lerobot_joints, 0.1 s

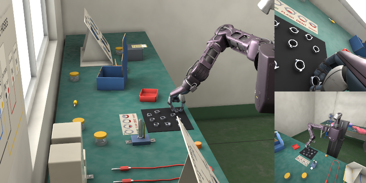R joints 99 65 -125 132 34 -67 97, 429 -232 16, 0 0 -100, 97 -22 0, 19, tips 12 20 105, 20 52 105, 6 51 105, -8 33 55, -18 33 50. Torso joints 562. Base. Camera 332 1583 819, 14 -92 -37, -99 -14 -2
{"j1.pos": 99.2, "j2.pos": 65.4, "j3.pos": -125.5, "j4.pos": 132.0, "j5.pos": 34.0, "j6.pos": -67.3, "j7.pos": 97.3, "grip.pos": 24, "thumb_x.pos": 11.8, "thumb_y.pos": 19.8, "thumb_z.pos": 105.4, "index_x.pos": 19.7, "index_y.pos": 51.9, "index_z.pos": 105.4, "middle_x.pos": 5.6, "middle_y.pos": 51.4, "middle_z.pos": 105.2, "ring_x.pos": -8.0, "ring_y.pos": 33.5, "ring_z.pos": 55.4, "little_x.pos": -17.5, "little_y.pos": 32.8, "little_z.pos": 50.3, "t1.pos": 562.4, "forward.pos": 0.0, "left.pos": 0.0, "turn_left.pos": 0.0}

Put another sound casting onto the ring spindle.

{"j1.pos": 99.0, "j2.pos": 65.4, "j3.pos": -125.6, "j4.pos": 131.8, "j5.pos": 33.5, "j6.pos": -67.2, "j7.pos": 97.5, "grip.pos": 2, "thumb_x.pos": 12.8, "thumb_y.pos": 29.8, "thumb_z.pos": 104.4, "index_x.pos": 19.7, "index_y.pos": 46.9, "index_z.pos": 105.4, "middle_x.pos": 5.6, "middle_y.pos": 46.4, "middle_z.pos": 105.2, "ring_x.pos": -8.0, "ring_y.pos": 33.6, "ring_z.pos": 54.9, "little_x.pos": -17.4, "little_y.pos": 32.8, "little_z.pos": 50.5, "t1.pos": 562.2, "forward.pos": 0.0, "left.pos": 0.0, "turn_left.pos": 0.0}
